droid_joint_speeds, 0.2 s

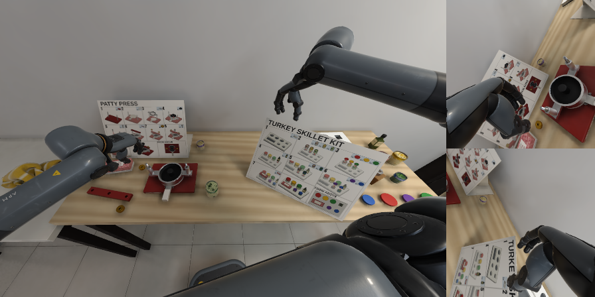R joints 29 100 -18 121 89 -75 27, 508 -372 327, -22 -14 -97, 96 14 -24, 60, tips 17 8 123, 27 85 125, 6 85 125, -13 40 66. L joints 28 72 -36 126 47 -58 18, 569 218 201, 20 18 -96, -79 61 -5, 32, tips 16 -23 123, 26 -71 124, 6 -71 124, -13 -40 67. Torso joints 791. Base. Camera 126 -21 644, 65 -18 -74, -27 -96 0

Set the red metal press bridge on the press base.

[-0.08, 0.36, 0.08, -0.33, 0.37, -0.34, 0.65, 0.37, 0.000, 0.000, 0.000, 0.000, 0.000, 0.000, 0.000, 0.000, 0.000, 0.000, 0.000, 0.000, 0.00, 0.00, 0.00, 0.00, 0.00, 0.00, 0.00, 0.67, 0.000, 0.000, 0.000, 0.000, 0.000, 0.000, 0.000, 0.000, 0.000, 0.000, 0.000, 0.000, 0.000, 0.000, 0.000, 0.00]
